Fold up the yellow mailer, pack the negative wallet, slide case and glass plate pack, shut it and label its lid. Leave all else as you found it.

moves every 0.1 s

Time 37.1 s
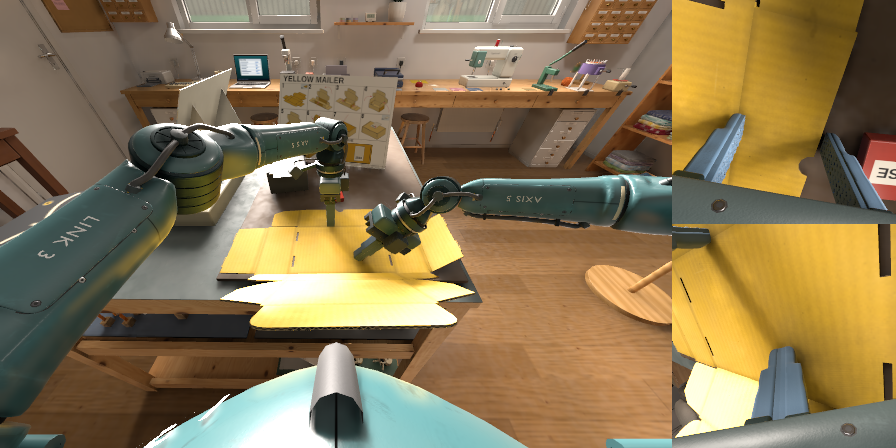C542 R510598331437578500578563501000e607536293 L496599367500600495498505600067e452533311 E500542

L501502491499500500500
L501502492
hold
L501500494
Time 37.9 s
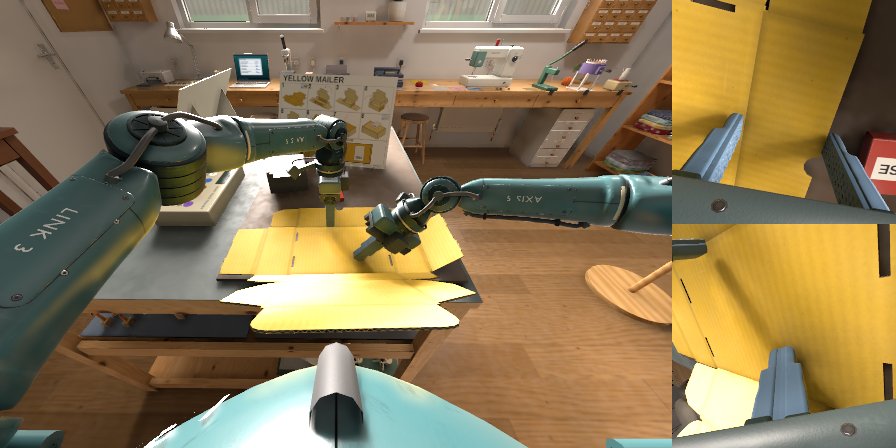C542 R510598331437578500578563501000e607536293 L496597366501600497498503600070e449529311 E500542

L502493492
L502491491
L502489489
L502488486
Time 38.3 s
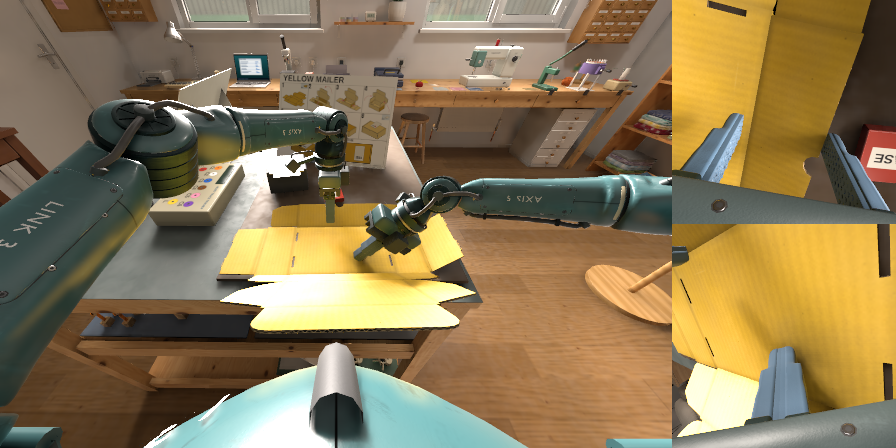C542 R510598331437578500578563501000e607536293 L496592365501600497498503600070e448526310 E500542

L502489484
L502490481
L502492479
L502495477
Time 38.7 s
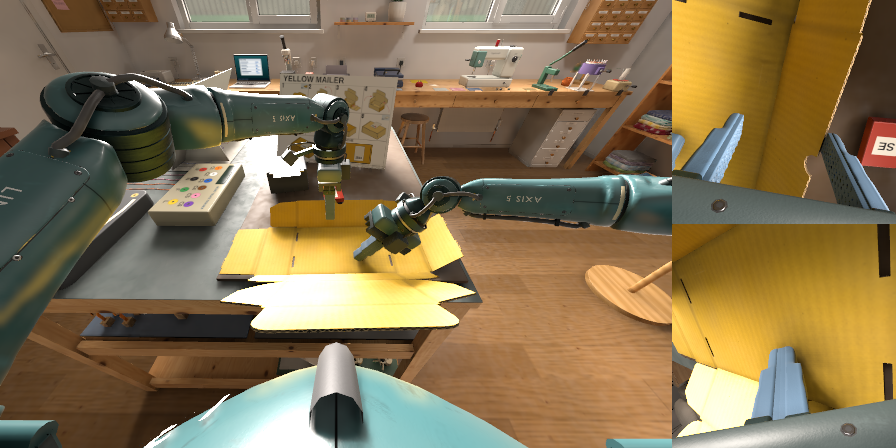C542 R510598331437578500578563501000e607536293 L496585360501600498498502600069e443520309 E500542

L502498476
L501500478
L501501483
L500501501
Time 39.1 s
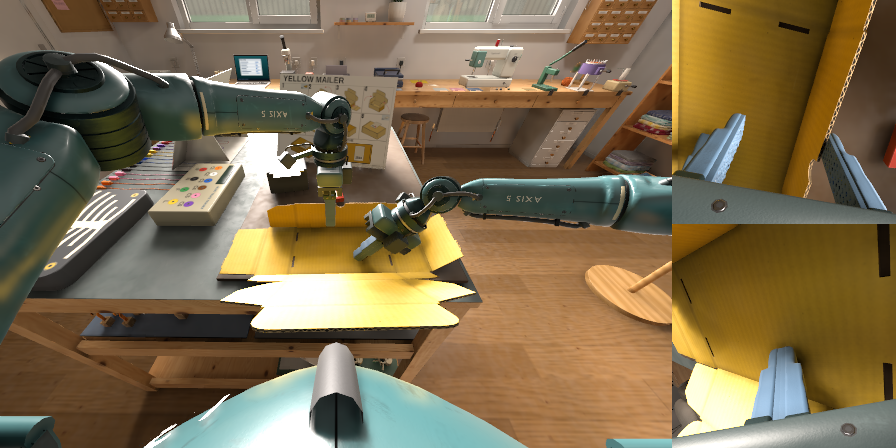C542 R510598331437578500578563501000e607536293 L497584351501600495498505600067e439517308 E500542

L500501519
L500502526499500500510
L500503525
L500505525
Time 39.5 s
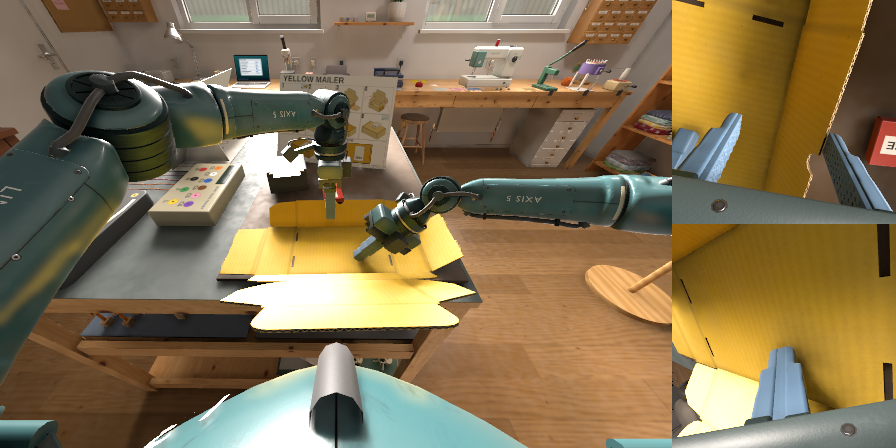C542 R510598331437578500578563501000e607536293 L496584360501600494498506600076e445521309 E500542

L500506524500500500490
L500505516
hold
hold
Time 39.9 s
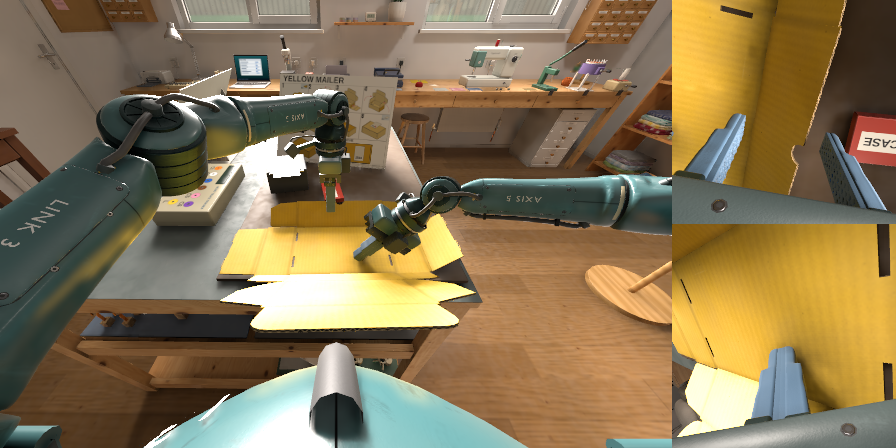C542 R510598331437578500578563501000e607536293 L496585366501600494498506600066e451526310 E500542

hold
hold
hold
R500514500 L499503504
R500512500 L498506505
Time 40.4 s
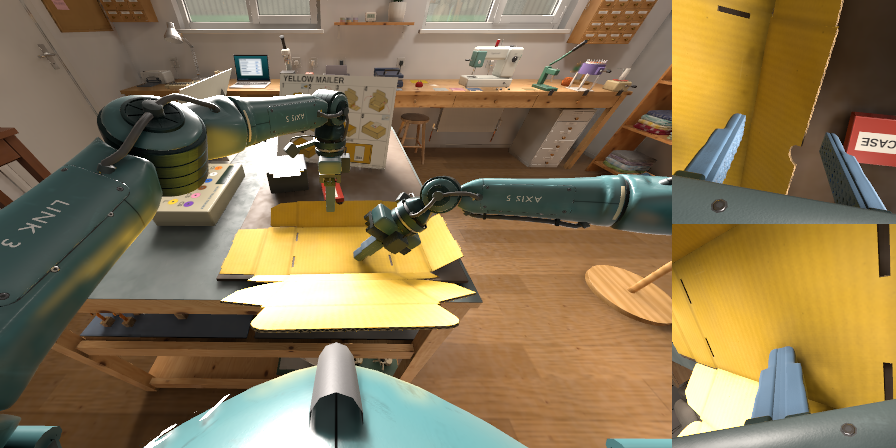C542 R510598331437578500578563501000e607536293 L496586367501600494498506600066e452526310 E500542

R500510500 L499512503
R500508500 L500517501500499500500
L500519500
L500515498
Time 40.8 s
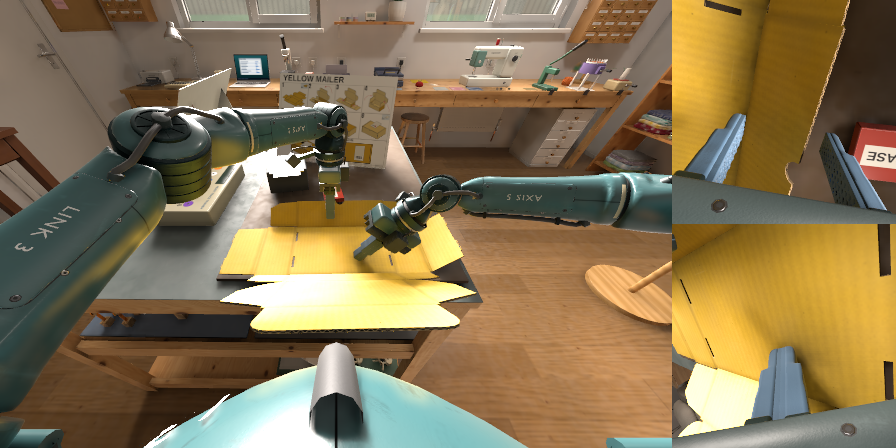C542 R510598331438578500578562501000e607536293 L496592366501600494497506600066e451529310 E500542

L501503491
L501491485
L500487485
L500490487
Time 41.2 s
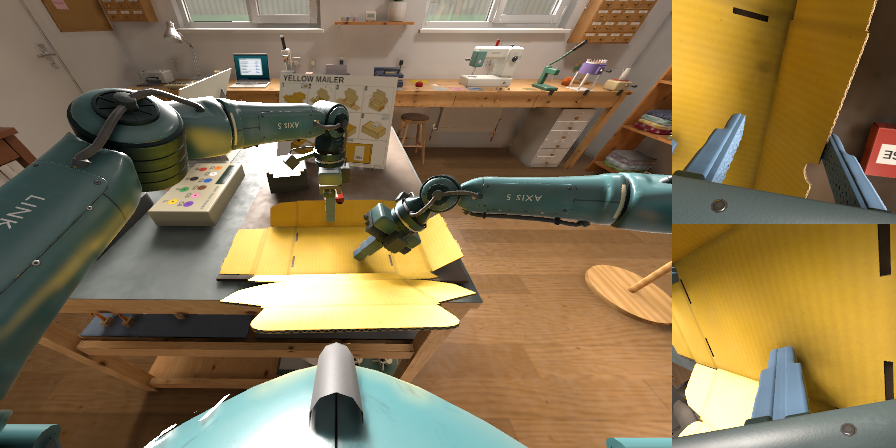C542 R510598331438578500578562501000e607536293 L496589361501600495497505600067e446524310 E500542

L500493488
L500494487499500500479
L500497488499500497500
L500501490499500494464
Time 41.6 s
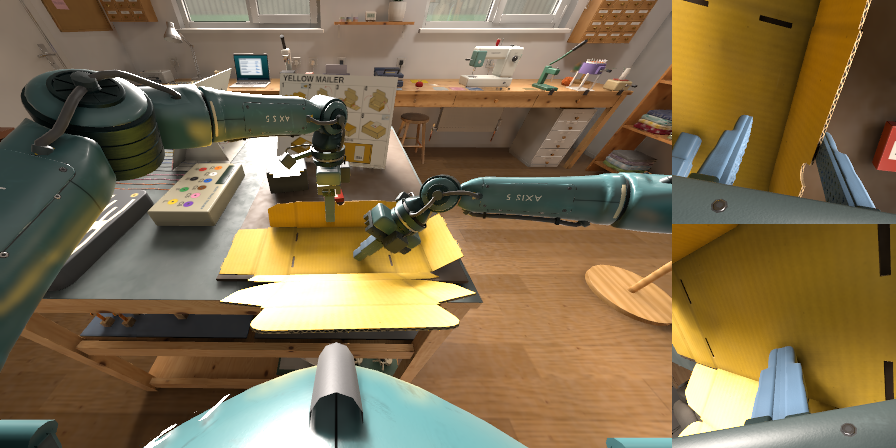C542 R510598331438578500578562501000e607536293 L496586356504600495497505600050e440520309 E500542

L500507494500500493500
L500512499500500492466
L500515504500499492500
L500516507499499493472
